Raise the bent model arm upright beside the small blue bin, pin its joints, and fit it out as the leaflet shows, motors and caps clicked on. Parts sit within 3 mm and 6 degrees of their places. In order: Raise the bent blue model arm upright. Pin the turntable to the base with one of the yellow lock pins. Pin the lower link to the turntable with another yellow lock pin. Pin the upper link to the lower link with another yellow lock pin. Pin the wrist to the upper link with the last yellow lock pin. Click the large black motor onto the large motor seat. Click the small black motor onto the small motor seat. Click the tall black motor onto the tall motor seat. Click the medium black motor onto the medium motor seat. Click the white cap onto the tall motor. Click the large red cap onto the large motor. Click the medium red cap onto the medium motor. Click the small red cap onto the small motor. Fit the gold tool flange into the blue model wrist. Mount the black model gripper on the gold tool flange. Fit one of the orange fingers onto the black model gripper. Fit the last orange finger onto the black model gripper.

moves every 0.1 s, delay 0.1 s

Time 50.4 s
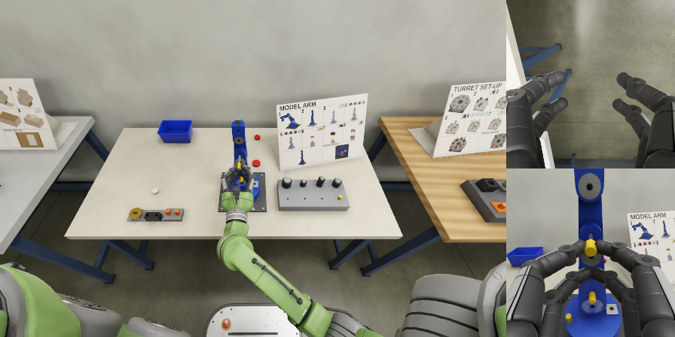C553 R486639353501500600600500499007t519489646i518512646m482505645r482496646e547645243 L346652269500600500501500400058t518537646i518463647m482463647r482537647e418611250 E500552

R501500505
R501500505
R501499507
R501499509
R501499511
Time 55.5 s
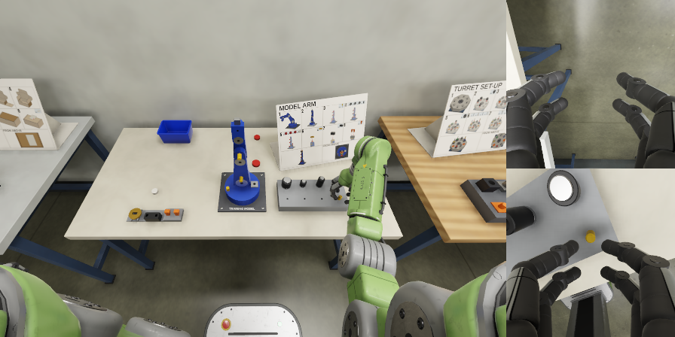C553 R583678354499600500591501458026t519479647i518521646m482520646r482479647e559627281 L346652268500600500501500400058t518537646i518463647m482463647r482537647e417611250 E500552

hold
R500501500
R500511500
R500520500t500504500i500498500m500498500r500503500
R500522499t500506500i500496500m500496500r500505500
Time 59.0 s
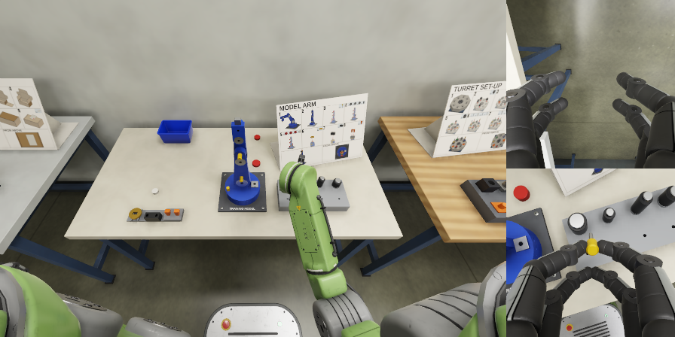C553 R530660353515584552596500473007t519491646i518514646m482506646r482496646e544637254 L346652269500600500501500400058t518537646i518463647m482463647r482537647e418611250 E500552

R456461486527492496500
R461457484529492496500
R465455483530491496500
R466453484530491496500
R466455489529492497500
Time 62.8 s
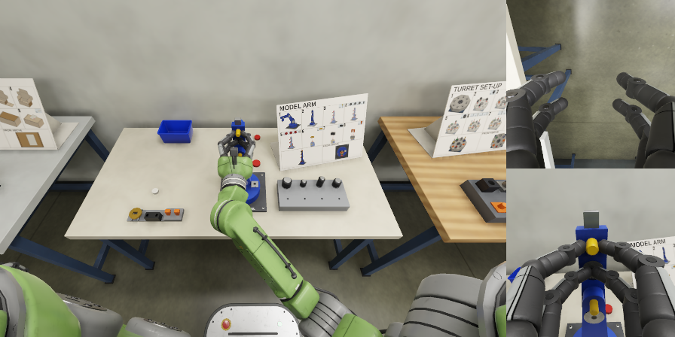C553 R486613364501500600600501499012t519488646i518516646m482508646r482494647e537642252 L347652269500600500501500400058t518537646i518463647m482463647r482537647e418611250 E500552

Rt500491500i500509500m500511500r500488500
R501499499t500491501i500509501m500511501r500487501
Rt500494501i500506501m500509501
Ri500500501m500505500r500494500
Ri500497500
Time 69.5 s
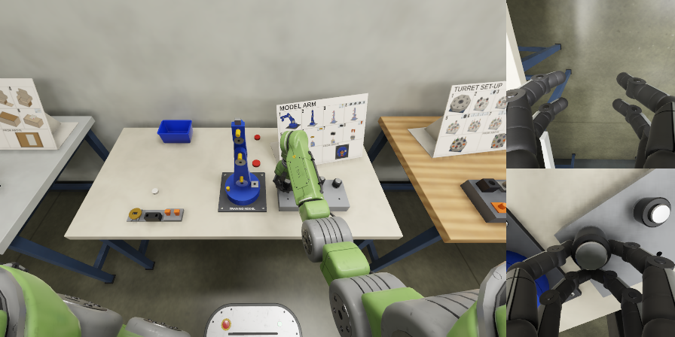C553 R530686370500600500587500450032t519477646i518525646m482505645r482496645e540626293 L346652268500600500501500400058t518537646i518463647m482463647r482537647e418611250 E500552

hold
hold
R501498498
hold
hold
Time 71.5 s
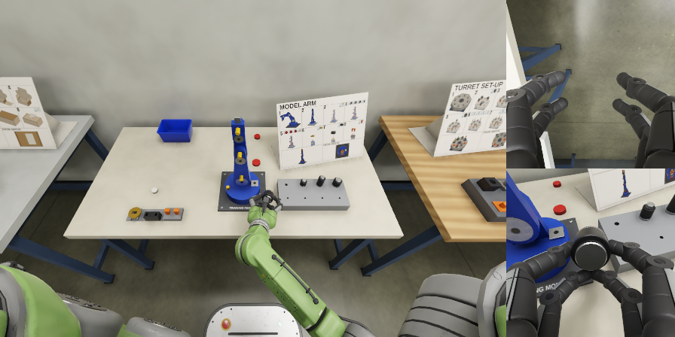C553 R509676346520544588597502477032t518477646i518525646m482505645r482496645e552645238 L346650269500600500501500400058t518537646i518463647m482463647r482537647e417610250 E500552

R460510508526488496500i499452471
R462511517521488498500i499452471
R471508521514490499500i499452471
R482506520508493499500i499452471
R492502518504497500500i499452471
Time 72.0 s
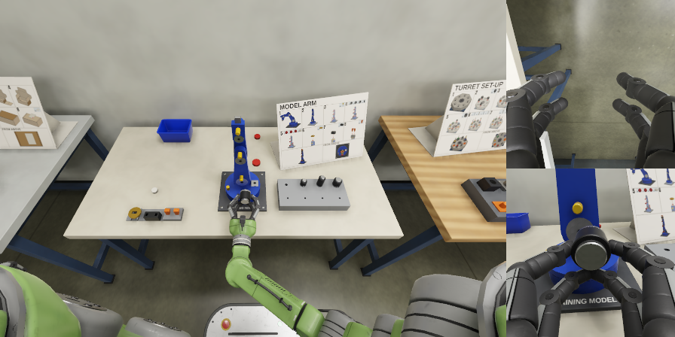C553 R489680351503503600600501497032t519477646i518525646m482505645r482496645e544648245 L346650269500600500501500400058t518537646i518463647m482463647r482537647e418610250 E500552

R498500515i499452471
R501499508i499452471
R501500502i499452471
Ri499452471
Ri499452471
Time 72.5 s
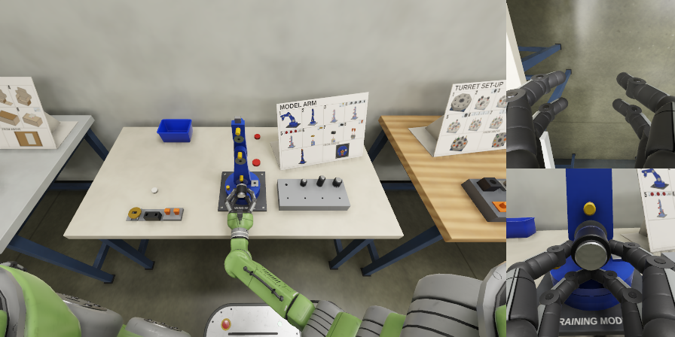C553 R486680357501500600600501499032t519477646i518525646m482505645r482496645e539648249 L347650269500600500501500400058t518537646i518463647m482463647r482537647e418610250 E500552

Ri499452471
R501499501501500500500i499452471
R501499503i499452471
R501500504501500500500i499452471
R501500504501500500500i499452471
R501499504i499452471
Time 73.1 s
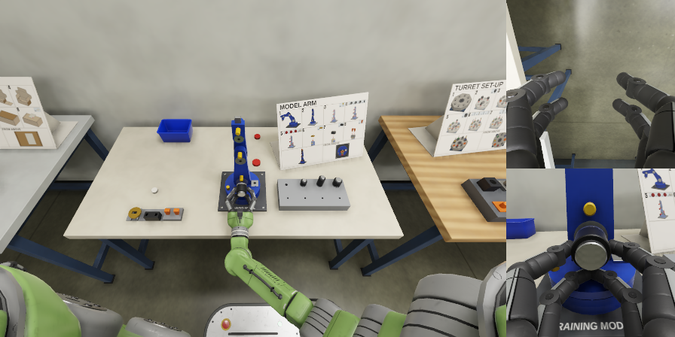C553 R486681359501499600600500499032t519477646i518525646m482505645r482496645e539648250 L347650269500600500501500400058t518537646i518463647m482463647r482537647e418610250 E500552

R501499503i499452471
Ri499452471
Ri499452471
R501498500i499452471
Ri499452471
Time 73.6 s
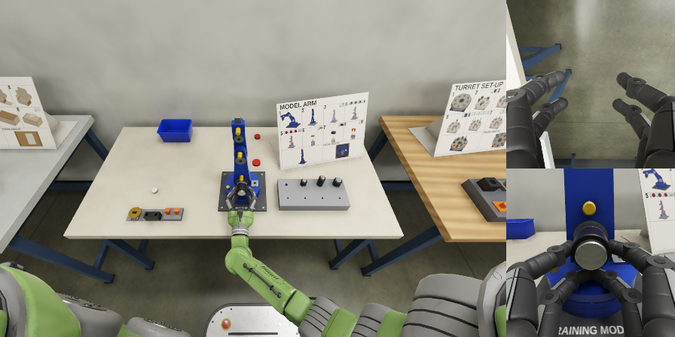C553 R487681360500498600600500500032t519477646i518525646m482505645r482496645e538648251 L347650269500600500501500400058t518537646i518463647m482463647r482537647e418610250 E500552

Ri499452471
R501499502i499452471
R501499504i499452471
R500498505501500500500i499452471
R500498504i499452471
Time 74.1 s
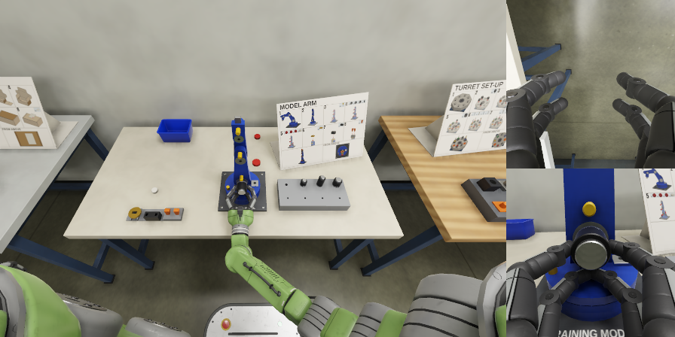C553 R487681361500498600600500500032t519477646i518525646m482505645r482496645e538648251 L347650269500600500501500400058t518537646i518463647m482463647r482537647e418610250 E500552

R501498504i499452471
R501498504i499452471
R501498504i499452471
R500498505i499452471
R500497505i499452472
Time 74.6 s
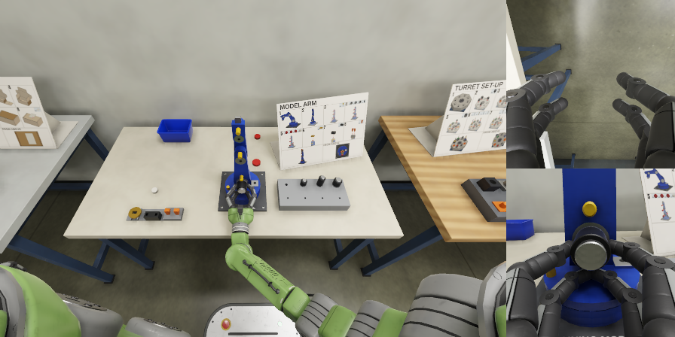C553 R487681363500497600600500500032t519477646i518525646m482505645r482496645e537648253 L347650269501600500501500400058t518537646i518463647m482463647r482537647e418610251 E500552

Ri499452472
Ri499452472
Ri499452472
Rt500526489i499461482m500467477r500533477
R501498503t500509497i500485496m500487494r500513494
R501498501t500499500i500500501m500500501r500500501
R500498501500500500500t500499500i500501500m500501500r500499500
R500498501t500499500i500502500m500501499r500499499
Rt500498500i500501500m500501499r500499499
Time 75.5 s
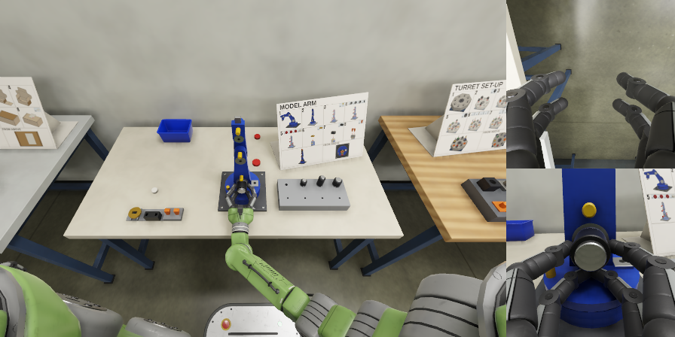C553 R486680363500497600600500500037t519474646i518527647m482507647r482493646e536648253 L347650269500600500501500400058t518537646i518463647m482463647r482537647e418610250 E500552

Rt500494500i500504500m500506500r500493500
Rt500488501i500512500m500518501r500481501
Rt500491501i500511500m500524501r500476501
Rt500496500i500506500
Rt500501500i500499500
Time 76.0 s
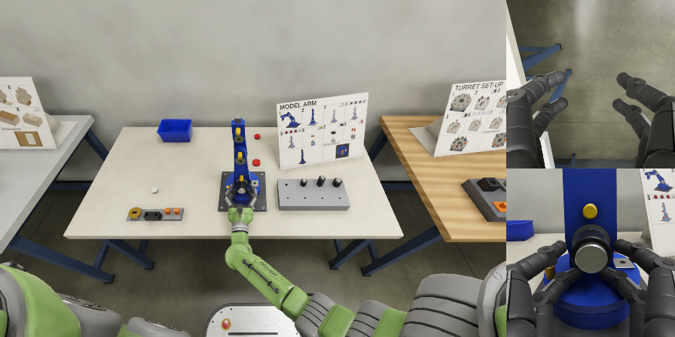C553 R486680363500497600600500500057t519464647i518536646m482522647r482478646e536648253 L347650269500600500501500400058t518537646i518463647m482463647r482537647e418610250 E500552

Rt500503500i500497500
Rt500503500i500496500r500498500
R501499497i500497500m500501500
R501499489
R501499481t500502500i500498500m500497500r500503500
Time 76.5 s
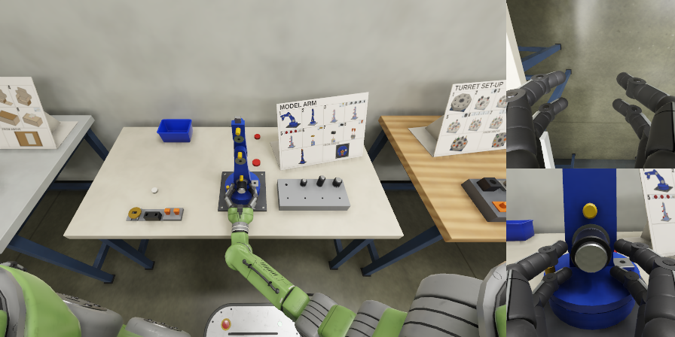C553 R486680363500497600600500500052t519467646i518535646m482532647r482467646e537648253 L347650269500600500501500400058t518537646i518463647m482463647r482537647e418610250 E500552

R503499476499501500500t500505500i500495500m500495500r500505500
R507497474497504501500m500495500
R521493473491511502500t500505500i500495500m500495500r500505500
R535488475483517503500t500501500i500499500m500499500r500501500
R540486484477518505500t500508498i500488497m500488497r500512497
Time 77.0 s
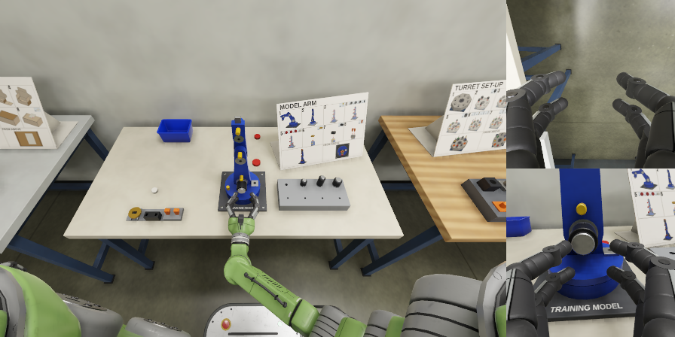C553 R490679351507504600600501493042t519472646i518530647m482528647r482472647e543648246 L347650269501600500501500400058t518537646i518463647m482463647r482537647e418610250 E500552

R538485494474516507500t500501500i500498500m500499500r500501500
R536484504473514508500t500505499i500492498m500492498r500507498
R534483510473513509500t500498501i500503501m500505501r500496501
R533483515472512511500m500504501
R533485517472511511500
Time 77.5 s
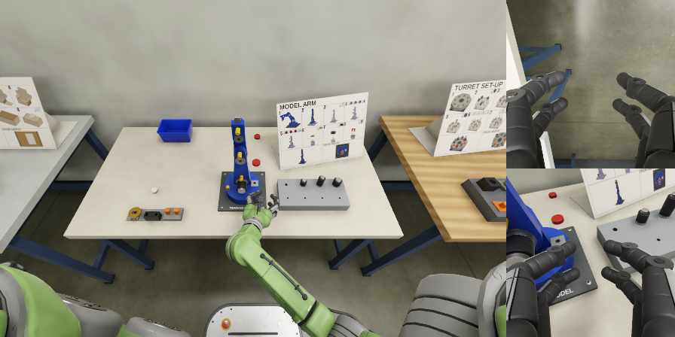C553 R510673348529548582594503465030t519477646i518522645m482521645r482479645e547645243 L346650269501600500501500400058t518537646i518463647m482463647r482537647e417610250 E500552

R535487520472509512500
R536490522472507512500
R539493524472505513500
R540497525473504513500
R542501527473502514500
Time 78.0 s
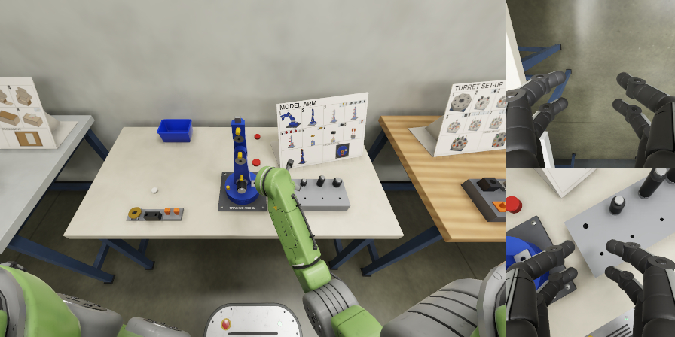C553 R528669358523587543587501452036t519475646i518526646m482526647r482475646e540638262 L346650269501600500501500400058t518537646i518463647m482463647r482537647e418610250 E500552

R542504528474501515500
R537504523479500513500
R528503516484500509500
R515501507491500505500
R506499502
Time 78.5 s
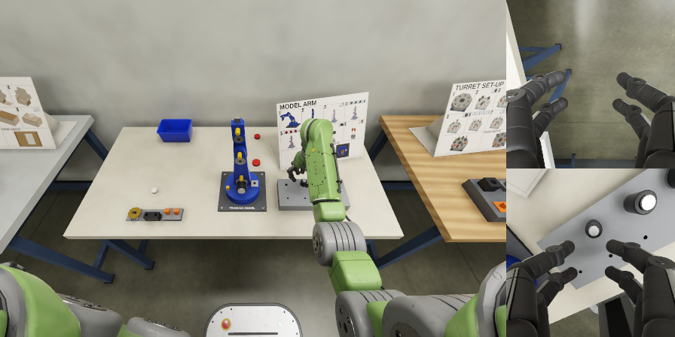C553 R546671369501600502587500450036t519475646i518526646m482526647r482475646e546623291 L346650268500600500501500400058t518537646i518463647m482463647r482537647e417610250 E500552

hold
hold
hold
hold
hold
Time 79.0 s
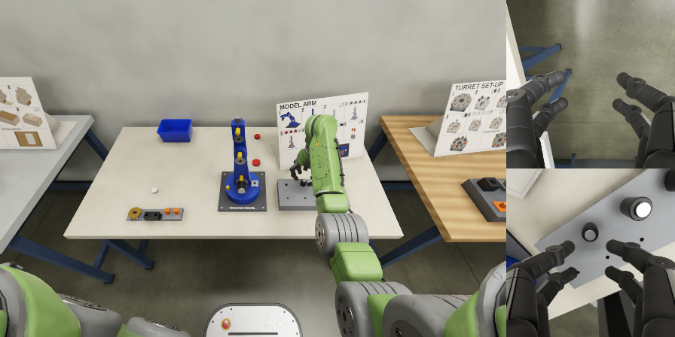C553 R548671370500600500586500450036t519475646i518526646m482526647r482475646e547622294 L346650268501600500501500400058t518537646i518463647m482463647r482537647e418610250 E500552

R501501499
hold
R500500499
hold
hold
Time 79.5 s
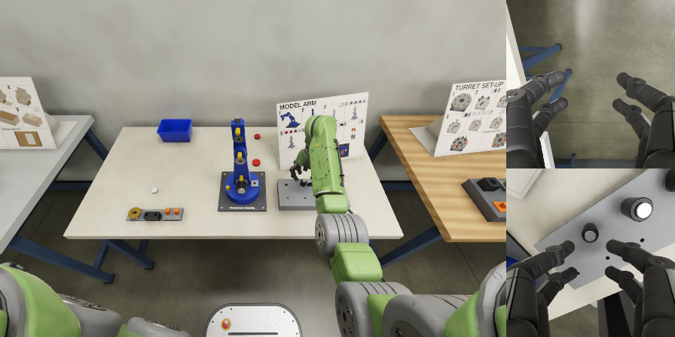C553 R548672370500600500586500450036t519475646i518526646m482526647r482475646e547622294 L346650268500600500501500400058t518537646i518463647m482463647r482537647e417610250 E500552

R501512499
R501523499
R501525499
R501520500t500502500i500498500m500497500r500502500
R501517499t500505500i500496500m500495500r500504500
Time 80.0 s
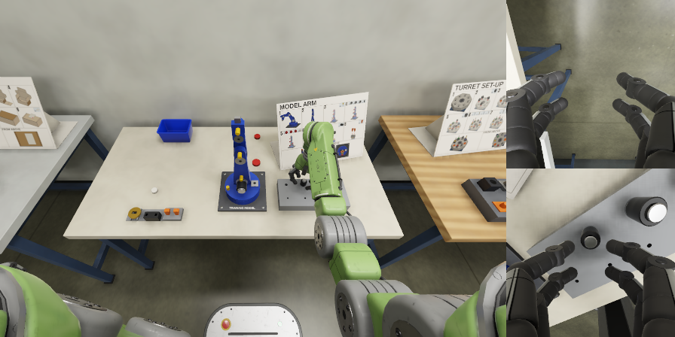C553 R548679370500600500586500450036t519475646i518526646m482526647r482475646e547624293 L346650268500600500501500400058t518537646i518463647m482463647r482537647e417610250 E500552

R501515499m500495500
R501509499t500505500i500496500m500495500r500504500
R501503499t500505500i500496500m500495500r500504500
Rt500505500i500496500m500495500
Rt500499500i500499501m500495500r500504501
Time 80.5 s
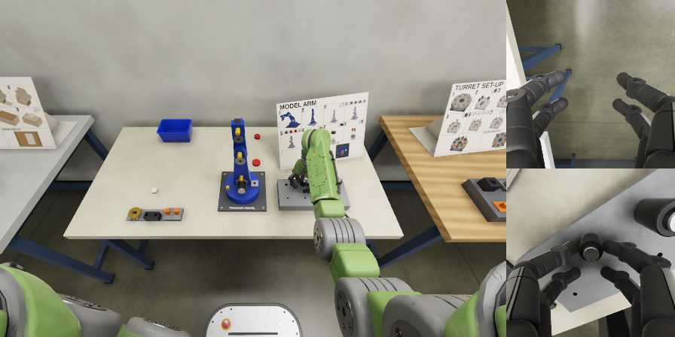C553 R548685370500600500586500450024t519481647i518521646m482519647r482480646e547626293 L346650268500600500501500400058t518537646i518463647m482463647r482537647e417610250 E500552

Rt500499500i500501500m500495500r500504501
Rm500495500r500504500
Rm500495500r500506500
Rm500494500r500506500
Rm500494500r500505500
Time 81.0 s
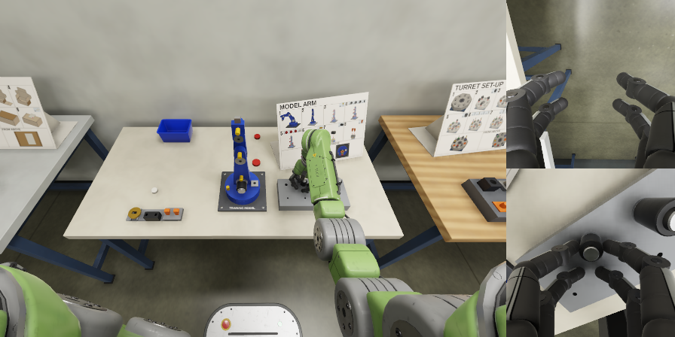C553 R548685370500600500586500450026t519481647i518522647m482512647r482485647e547626293 L346650268500600500501500400058t518537646i518463647m482463647r482537647e417610250 E500552

Rm500494500r500506500
Rm500495500r500506500
Rr500506500
Rt500514495i500482494m500482490r500518491
Rt500527487i500464482m500465475r500534476
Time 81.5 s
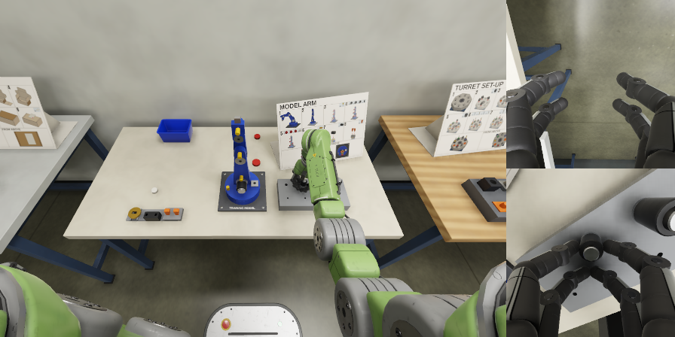C553 R548685370500600500586500450026t519481647i518522646m482506648r482492648e547626293 L346650268500600500501500400058t518537646i518463647m482463647r482537647e417610250 E500552

Rt500535480i500453470m500455461r500544462
Rt500533480
Rr500542464
Rm500457463
Rt500532481
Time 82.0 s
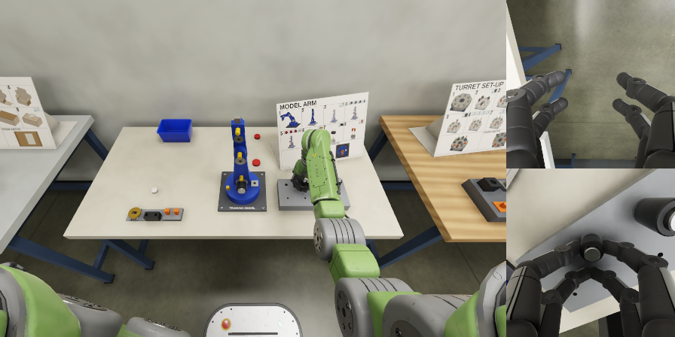C553 R548685370500600500586500450019t519485646i518519646m482504646r482495646e547626293 L346650268500600500501500400058t518537646i518463647m482463647r482537647e417610250 E500552

hold
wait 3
R499487497501500500500
R495475494504499498500
R480471483513496493500
R463473471523494489500
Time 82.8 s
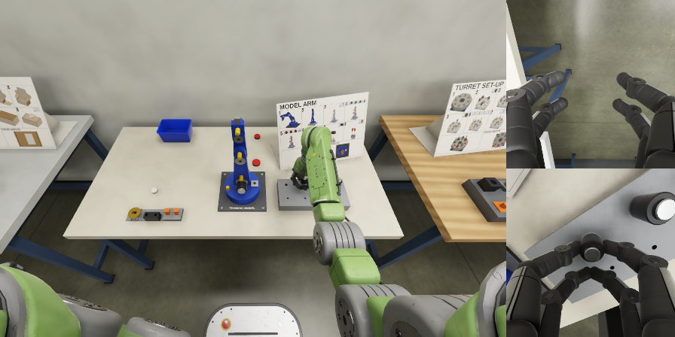C553 R546679368502600505587500451019t519485645i518519646m482504646r482495646e547626290 L346650268500600500501500400058t518537646i518463647m482463647r482537647e417610249 E500552

R455472464528493486500
R456470465529493486500
R458468468530492488500
R460465472531492489500
R462461476531491490500
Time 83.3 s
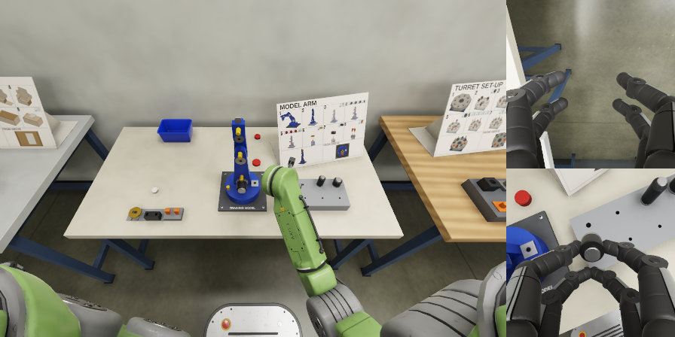C553 R524663354520581555593502463019t519485645i518519646m482504646r482495646e542639257 L347650269501600500501500400058t518537646i518463647m482463647r482537647e418610250 E500552

R463457478531490491500
R464453481531490492500
R464453484531490492500
R464455491530489493500
R464460499527489494500
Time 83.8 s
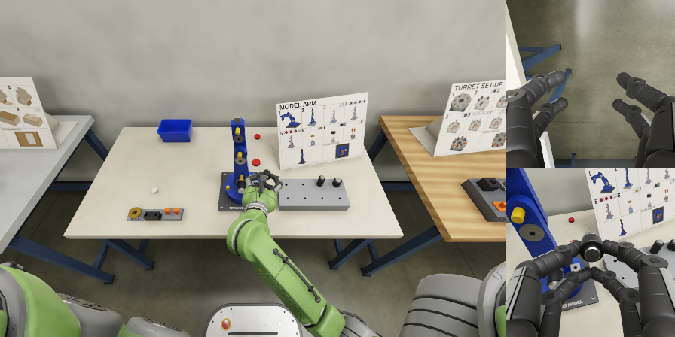C553 R505638345517537591598502481019t519485645i518519646m482504646r482495646e549642241 L346650269501600500501500400058t518537646i518463647m482463647r482537647e418610251 E500552

R464467511523489497500
R466474519519490498500
R473482522514492499500
R481488521509494499500
R490493519505496500500
